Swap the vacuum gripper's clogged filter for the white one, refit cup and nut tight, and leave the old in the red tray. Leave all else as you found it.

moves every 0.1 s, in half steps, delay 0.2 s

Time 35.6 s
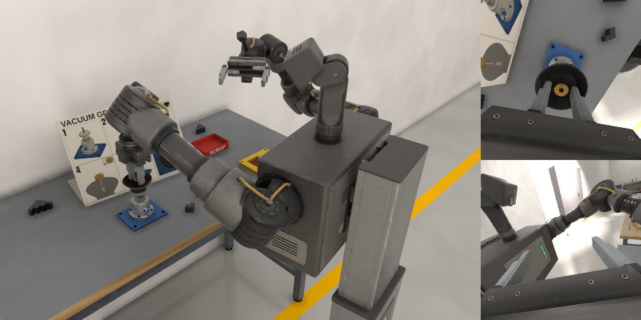C532 R501629554484507402401502516110e555675632 L419710550500600500569500428035e438622492

L500500500500630500500e500502500
L500500500500628500500e500500500
L500500500500630500500e500500500
L500500500500628500500e499500498
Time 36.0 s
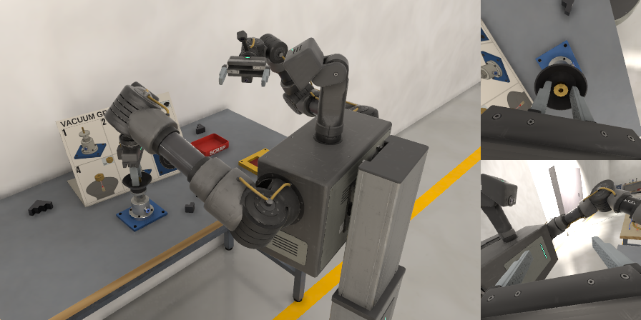C532 R501629554484507402401502516110e555675632 L419710550500600500492500400035e438622492

L500500500500630500500e499502498
L500500500500628500500e499500498
L500500500500630500500e499500498
L499500498500628500500e500498500
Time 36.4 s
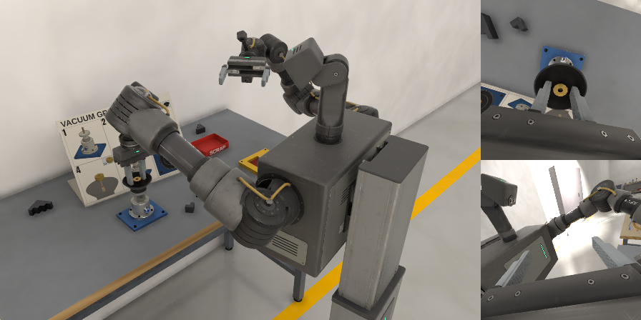C532 R501629554484507402401502516110e555675632 L419710550500600500421500439035e438622492

L500500500500630500500e502498499
L500500500500628500500e502498499
L500500500500630500500e499500498
L500500500500628500500e497504499
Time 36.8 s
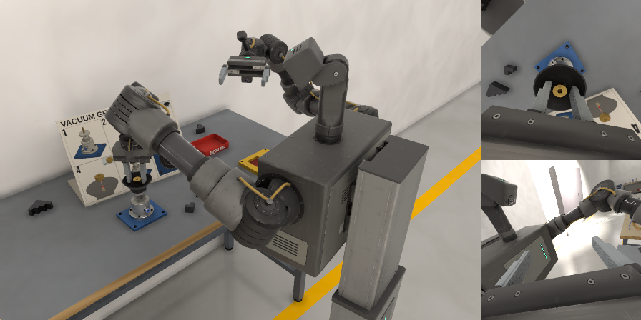C532 R501629554484507402401502516110e555674632 L419710550500600500402500518035e438622492

L500500500500628500500
L502502499500624500500
L501500497500594500500
L502498499500560500500
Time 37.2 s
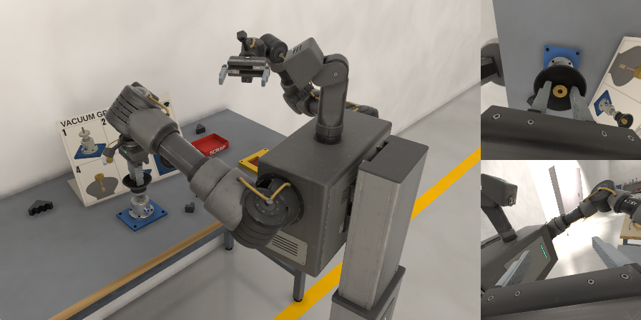C532 R501629554484507402401502516110e555675632 L419711550500600500448500585035e438622492

L500498500500526500500
hold
hold
L500500500500500500478
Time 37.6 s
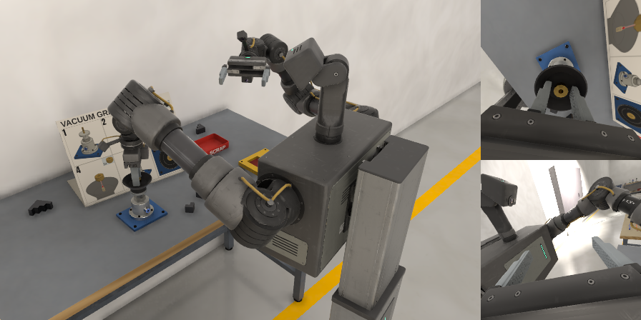C532 R501629554484507402401502516110e555675632 L419711550500600500492500600035e440619493

hold
hold
hold
hold
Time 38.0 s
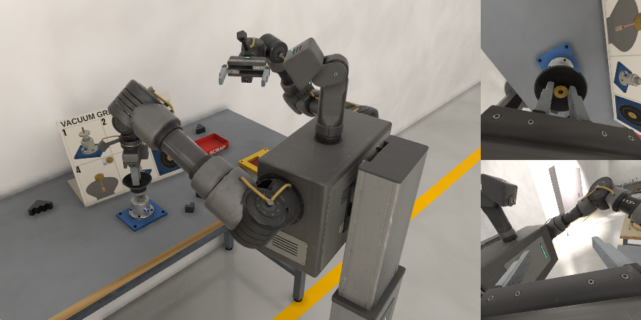C532 R501629554484507402401502516110e555675632 L419711550500600500492500600023e440619493

hold
L500500500500452500500
L500500500500406500500
L500498500500376500500
L500498500500374500500
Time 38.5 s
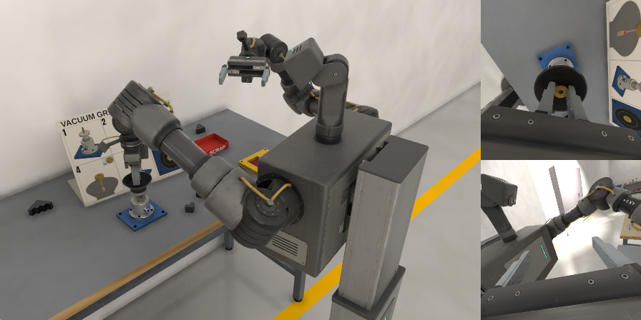C532 R501629554484507402401502516110e555675632 L419711550500600500476500597022e440619493

L500498500500370500500
L500498500500370500500
L498498501500372500500e491518497
L499498503501372502500e497506499
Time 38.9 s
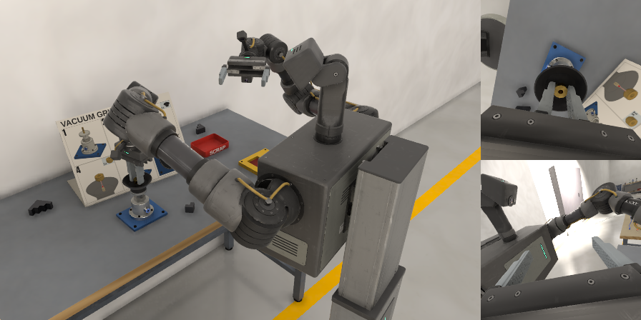C532 R501629554484507402401502516110e555675632 L419711550500600500412500548022e437624492

L499498503501370502500e499500498
L499498503501370502500e501496497
L496498501501370502500e502496499
L496496501501372502500e499500498
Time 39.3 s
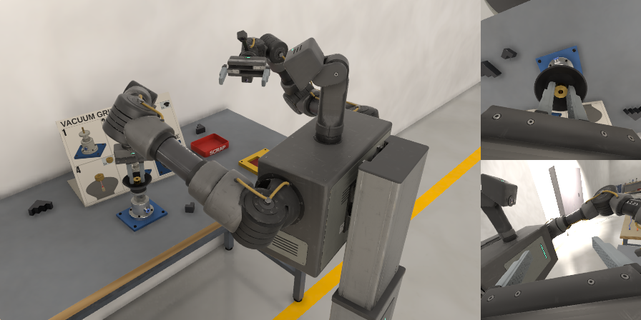C532 R501629554484507402401502516110e555674632 L420711550500600500406500466022e435627492

L496496501501372502500e499500498
L496496501501372502500e502496499
L496496501501372502500e502496499
L496496499501372502500e500498500
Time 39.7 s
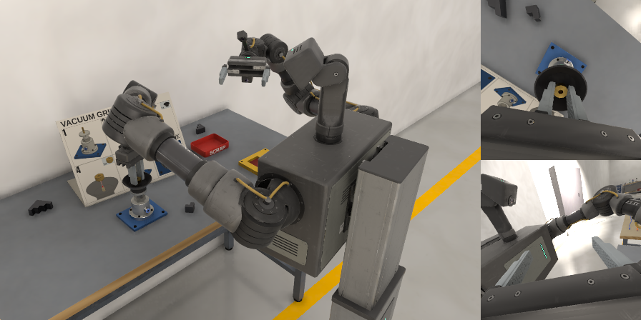C532 R501629554484507402401502516110e555675632 L420710550501600500462500407022e435627492

L496496499500372500500e502496499
L496496499500372500500e504492501
L496496499501370502500
L495494497500370500500e500498500
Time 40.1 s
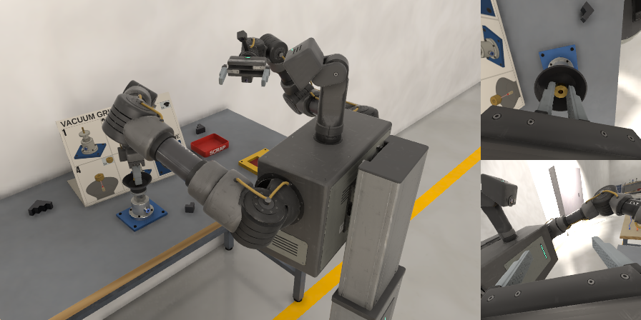C532 R501629554484507402401502516110e555675632 L420710550501600500542500409022e435627491

L495494497500370500500e503494501
L497494497498370501500e504492501
L497494497498370501500e503496501
L497494497498372501500e503496501
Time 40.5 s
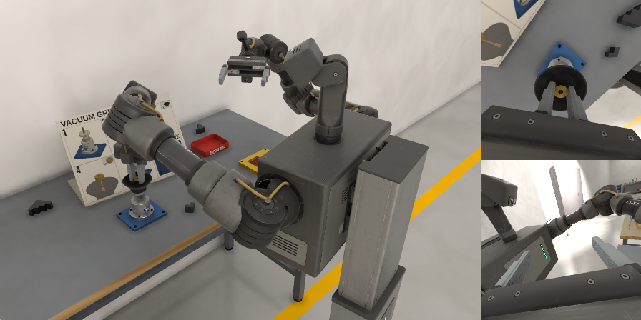C532 R501629555484507402401502516110e555675632 L420710550501600500596500471022e435627491

L499494496500372500500e500498500
L499494496500376500500e500500500
L499494496500404500500
L499494496500440500514e503494501
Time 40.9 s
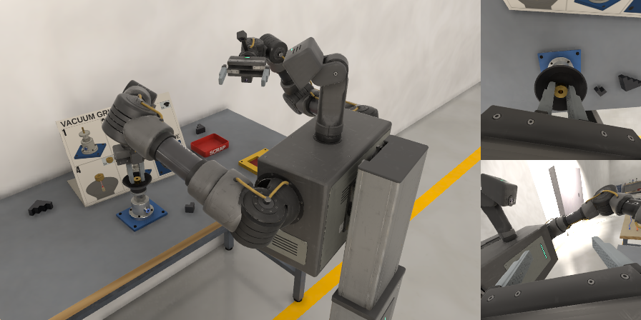C532 R501629555484507402401502516110e555674632 L419710550500600500586500552022e435626492

L499494498500472500509
hold
L501496497500498500500
hold
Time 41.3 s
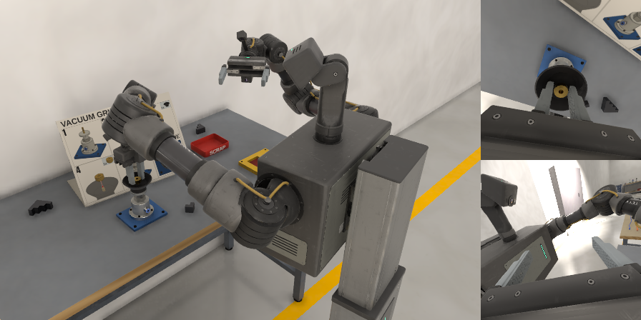C532 R501629554484507402401502516110e555674632 L419710550500600500561500579035e435626491

L500500500
L501500502500508500504
L501500502500548500500
L500500500500592500500
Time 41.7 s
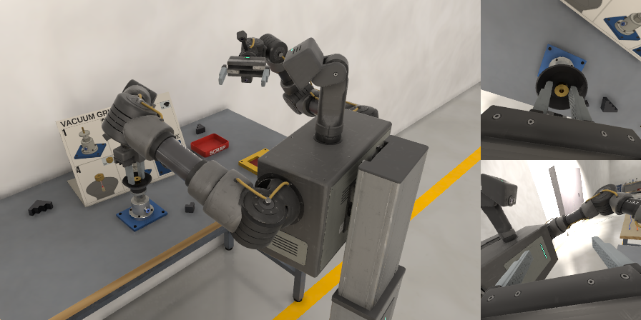C532 R501629554484507402401502516110e555675632 L419710550500600500561500580031e435626491

L500500500500622500500
L499500498500628500500
L501500497500628500500
L499500498500628500500e504492501
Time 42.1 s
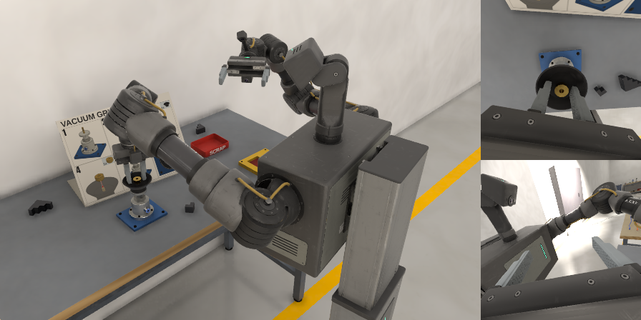C532 R501629554484507402401502516110e555675632 L419710550500600500594500533035e437624492

L502500499500628500500e501500502
L500502500500630500500
L500500500501628502500e503496501
R500502500 L500500500501630502500e500500500
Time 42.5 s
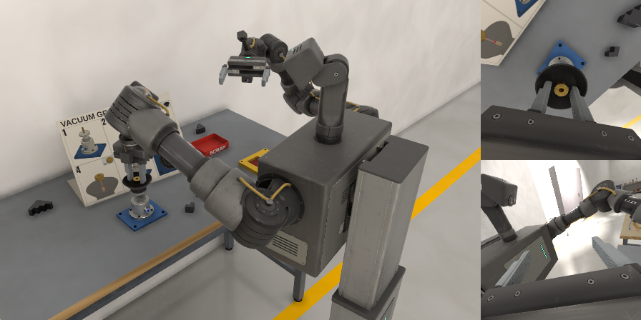C532 R501629554484507402401502516110e555675632 L419710550501600500588500453035e438622492

R495506506505504494500 L500500500500628500500e497504499
R487514512511510488500 L500500500500630500500e500500500
R477524520517518482500 L500502500500630500500e500500500
R472532526520524477500 L502500499500628500500e500502500
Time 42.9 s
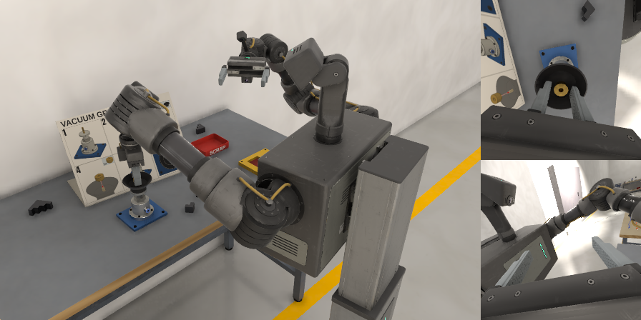C532 R501630555483509402402504517110e556674632 L419710550500600500524500403035e438622492

R470534531521528474500 L500500500500630500500e500502500
R469536533521530474500 L500500500500630500500e500500500
R468536531521530474500 L500500500500628500500e498502501
R468536531521532474500 L499500498500624500500e497502499
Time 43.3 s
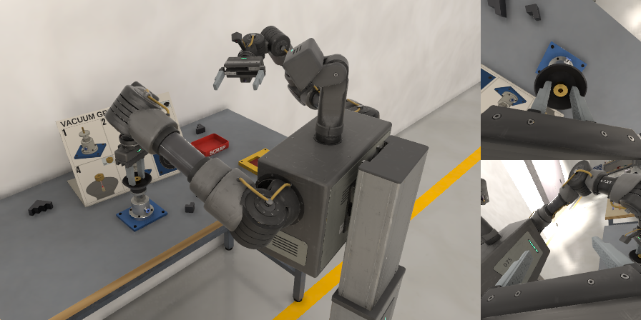C532 R495635560471524407407515533110e559667635 L419710550500600500443500418035e438622492

R469536533521532474500e519446509 L499502498500606500500
R469536533520534477500e525444505 L499502498500580500478
R469534535520534477500e527440504 L500500500500546500500e502496499
R469534535519536479500e516444499 L500496500500512500500
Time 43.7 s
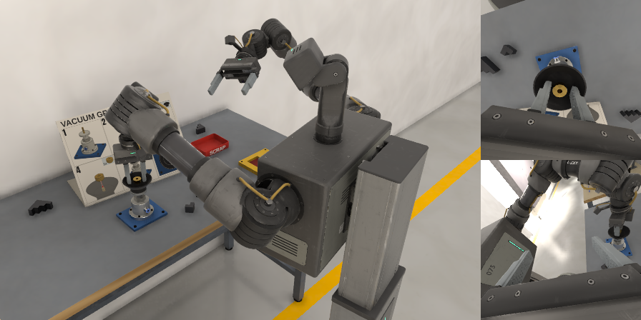C532 R489642566459542419419524553110e562658636 L419711550500600500402500478035e438622492

R469534535517536480500e510452497 L500498500500460500500
R469536535517538480500e510454497 L498498501500412500500
R469534535517538482500e505452494 L498498501501384502500
R469532535515540483500e506446492 L498498501501376502500
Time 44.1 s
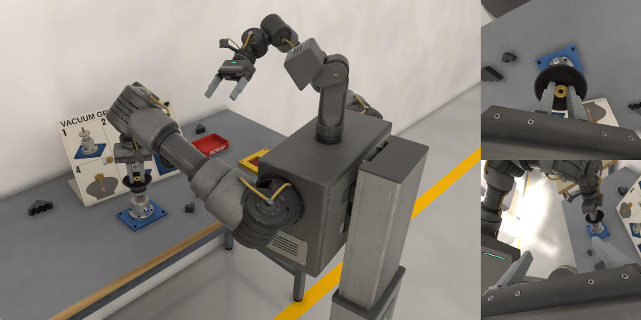C532 R484649573449556435437527573110e566648636 L420710550500600500403500477022e438622492

R470532537516540484500e501450491 L498498501501376502500e491518497
R472532536514540485500e500448487 L497498499500374500500e495508497
R472532536515540487500e494452487 L497496499500374500500e499500498
R472532536515542489500e491450484 L497496499501374502500e500498500
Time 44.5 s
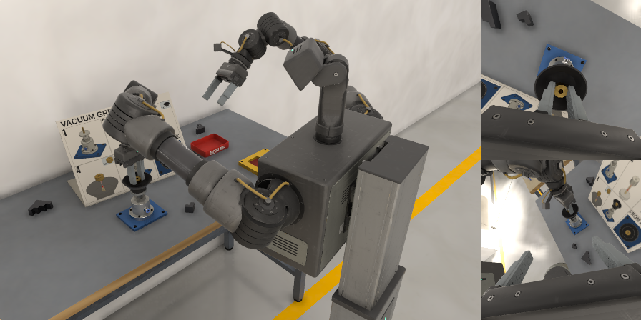C532 R478655579442568456461524589110e567639635 L420710550500600500447500415022e436626492

R472532536516542491500e486452481 L497496499501376502500e498500501
R472530536514542491500e483448478 L497496499500376500500e500498500
R474530536515542493500e481444474 L497496499500376500500e503494501
R474530538513542494500e476448472 L497496499500376500500
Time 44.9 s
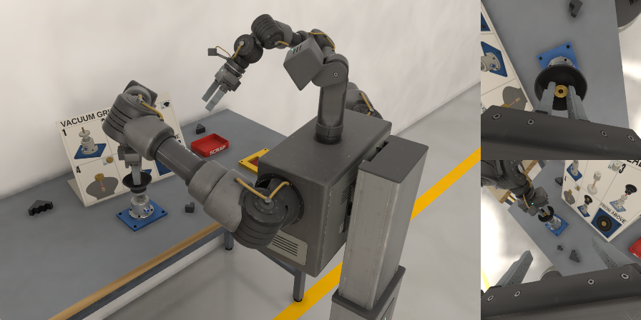C532 R472662586438576478487517598110e565630632 L420710550500600500524500403022e435627491

R474530536513542496500e471448467 L497496499501376502500e503496501
R474528536514542498500e461454464 L497494499500376500500
R475526535515542500500e459456463 L497494499500376500500e503494501
R479524532515538500500e456460461 L497494499500378500500e504492501
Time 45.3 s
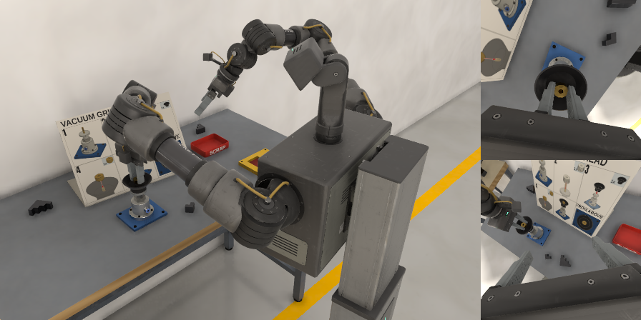C532 R467667594438579502515509598110e561620627 L420710550500600500586500450022e435627491

R481520527511530501500e463466463 L497494499500378500500e504492501
R487514519509522501500e472474471 L497494499500376500500e503496501
R493508511504514501500e484486484 L497494499500376500500e503498501
L499494498500384500500
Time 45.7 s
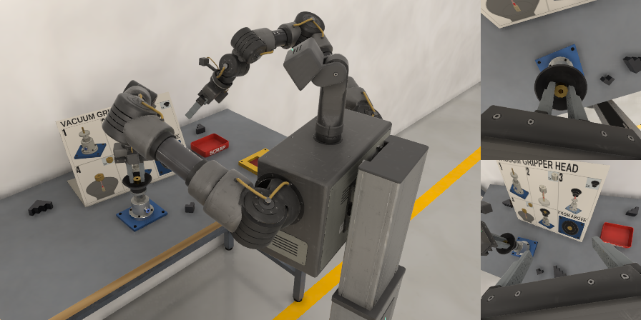C532 R463672600441578522537502593110e553613620 L420710550500600500597500526022e435626491

L499498498500422500500e498502501
L500498500500464500500
hold
L500500500
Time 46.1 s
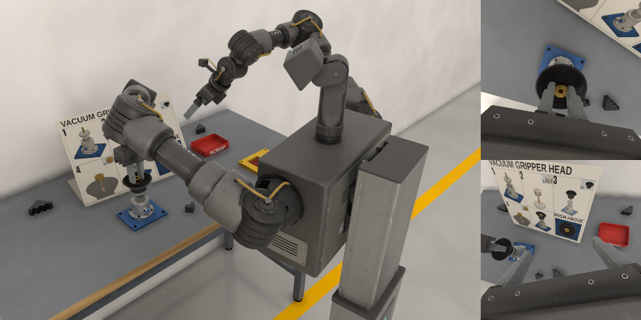C532 R463672600442577526541500591110e551611618 L419709550500600500562499579022e435627491

hold
L499490498500500500500
L499474498
R493504492500498500500 L497460499501500502500
R479510475500494500500 L498460501504502507500
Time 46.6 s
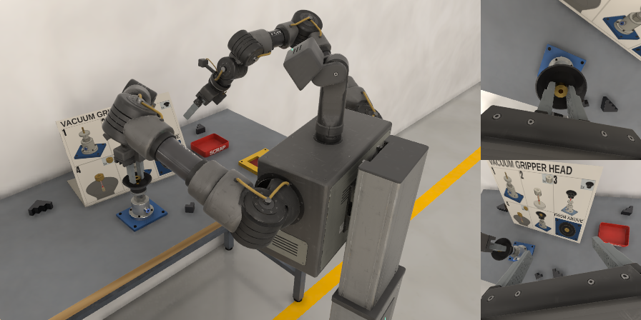C532 R463672600442577526541500591110e551611618 L419709550500600500561500579022e435626491

R458518454500490500500 L490464495507504515500
R440526435500486500500 L476470483512506524500
R427532420500484500500 L457472463518508530500
R422534413500484500500 L438474444519508534500
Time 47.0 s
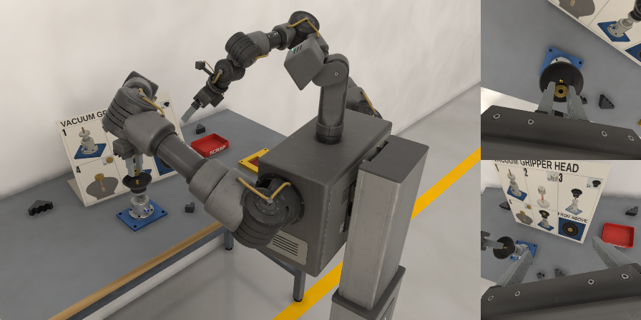C532 R459674597441577524538500592110e547612616 L419702550496600502562501579022e436622489

R422534412501484502500e424520451 L427474429519508534500e462476388
R424534413501482502500e425520448 L420478420516508531500e468482386
R425536417501482502500e429524447 L419482417515508529500e469492384
R423536415501484502500 L417484417514508531500e471502383
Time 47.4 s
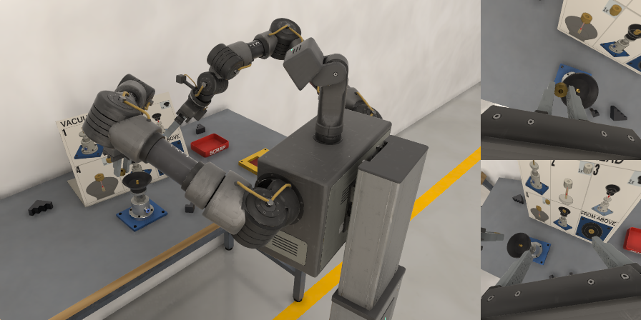C532 R445680581439578518528500596110e532615608 L408697541475596514565506576022e429617472

R423538415501486502500 L418486419515506535500e476510386
R423538415499486503500 L421486424515506535500e482516390
R428544420499484503500 L435486435514506531500e488518403
R435548426499482504500 L451488451510504524500
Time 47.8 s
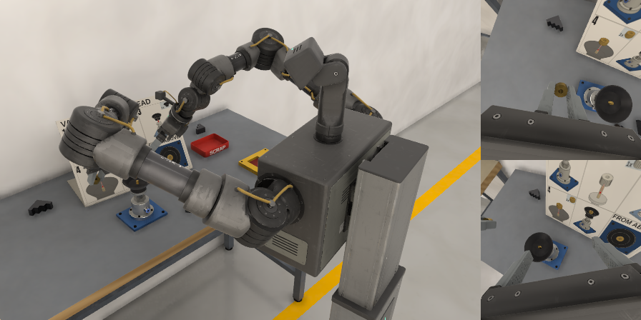C532 R431687565437577512518500598110e518620597 L393694525458587525567512573022e424616450

R451548444501482504500 L469492470505502515500
R472544471501486504500 L486496488502502508500
R491534492
R500516500499496503500
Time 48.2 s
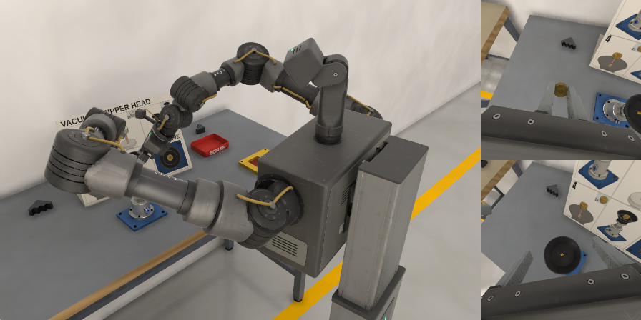C532 R418696551435576505507500600110e508628587 L383692515445577532567517572022e422620435

R503504501
hold
hold
R501516502
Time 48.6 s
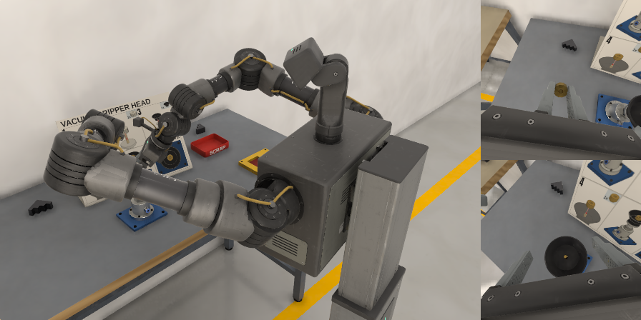C532 R417700550435576502503500600110e507632588 L382692515444576533567518572022e422620434

R503530503
R504542505
R503542503
R503540501
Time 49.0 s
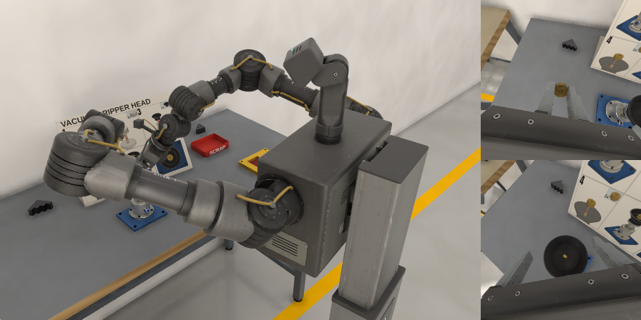C532 R417703550434575502503500600110e507633588 L382692515444576533567518572022e422620434

R501534497
R499522498
R500510500
hold
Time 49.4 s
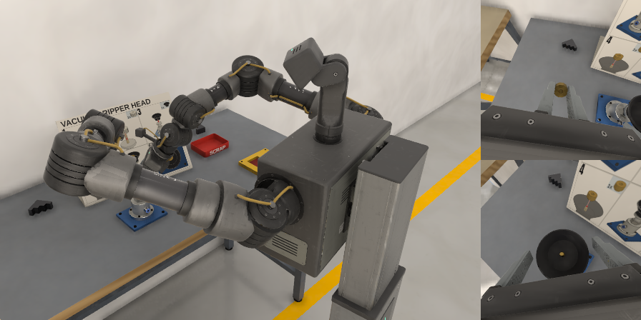C532 R417710551434576502503500600110e506638589 L382692515444576533567518572022e422620434

R503500501500500500474
hold
hold
hold
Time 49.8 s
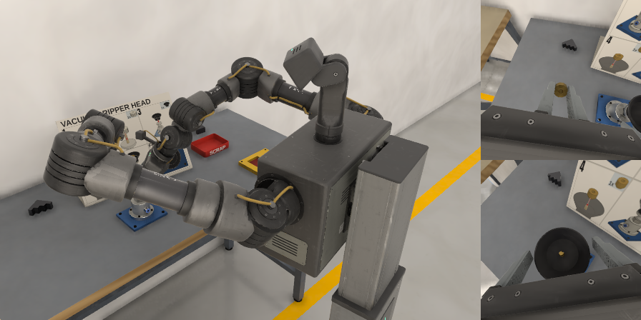C532 R417712551434575502503500600110e506639589 L382692515444576533567518572022e422620434

hold
hold
hold
hold
hold
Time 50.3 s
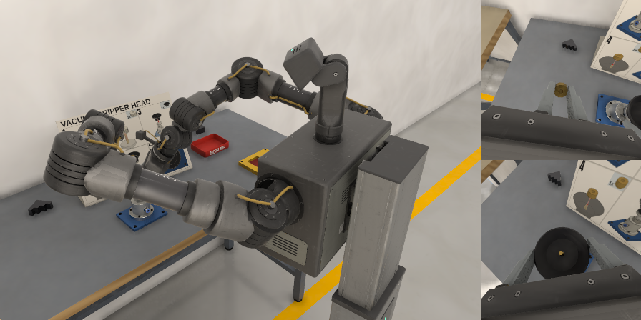C532 R417712551434575502503500600092e506639589 L382692515444576533567518572022e422620434

hold
R500482500500500500490
R500464500
R500448500
R503448501500502500500
R516458516500508500500
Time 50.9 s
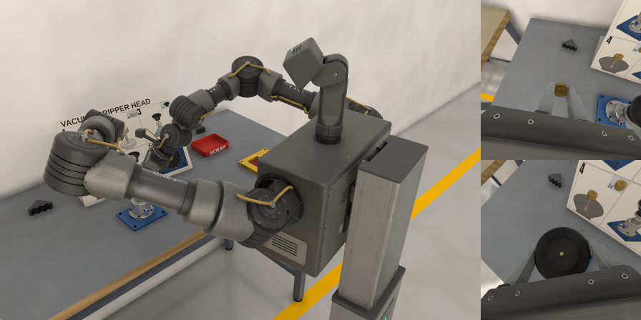C532 R417709551434576502503500600091e506638589 L382692515444576533567518572022e422620434

R532474536499516498500e517470514
R553500561499520498500e529480537
R569520579499520498500
R580538588501518497500
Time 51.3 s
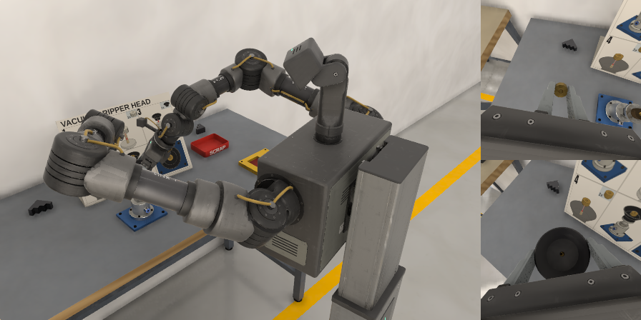C532 R420701553435576505508500600091e509632590 L382692515444576533567518572022e422620434

R583544589499516498500
R580544586499516498500
R580546586499516498500
R580546586502518499500
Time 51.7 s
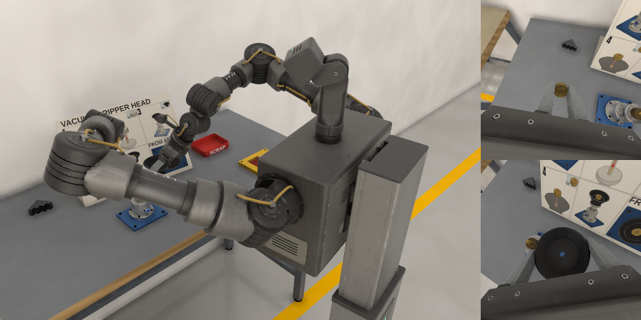C532 R433707569437576513520500598091e517632602 L382692515444576533567518572022e422620434

R580546586500518500500e555520556
R580546588500518500500
R580546588500516500500
R579548584500516500500
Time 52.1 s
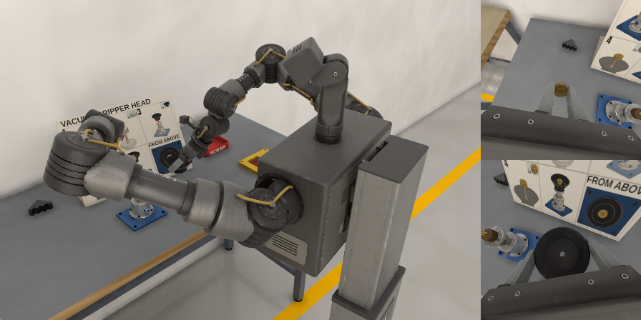C532 R448715585439576520531500595091e527637615 L382692515444576533567518572022e422620434

R580550586502514499500
R577554583500516500500e574536548
R570556576500516500500
R552554559501518502500
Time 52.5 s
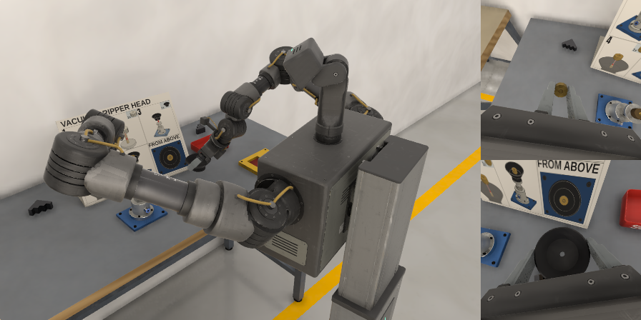C532 R463724601441576526541500591091e541643626 L382692515444576533567518572022e422620434

R535548537503516501500
R516538516503512501500
R506530506500506500519
R500518500
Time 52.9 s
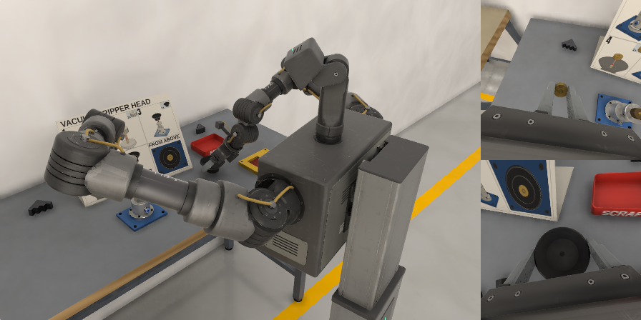C532 R474734613443576532550500587091e551650632 L382692515444576533567518572022e422620434

hold
hold
hold
hold
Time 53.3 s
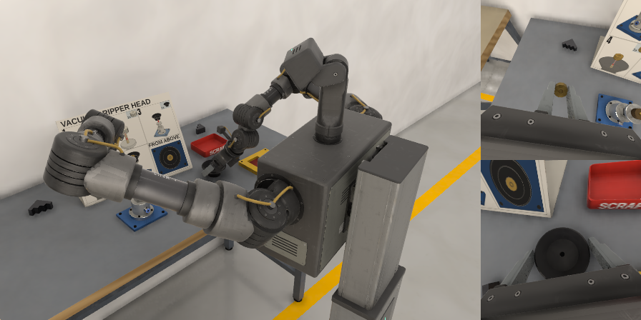C532 R475739614444576534552500585105e550654632 L382692515444576533567518572022e422620434

hold
hold
hold
R500478500
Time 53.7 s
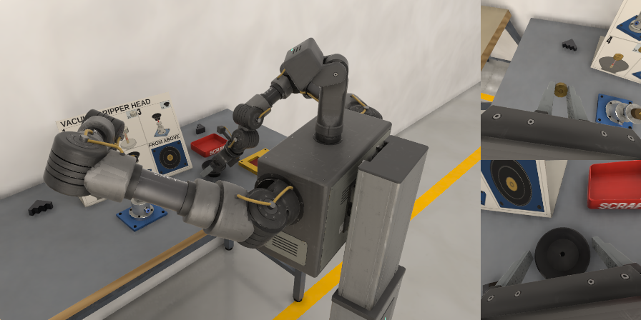C532 R475739614444576534552500585110e550654632 L382692515444576533567518572022e422620434

R497454497500498500460
R481434479500490500460
R463436457500482500460
R442442435500478500460e453452471
R429450422500480500460e430456457
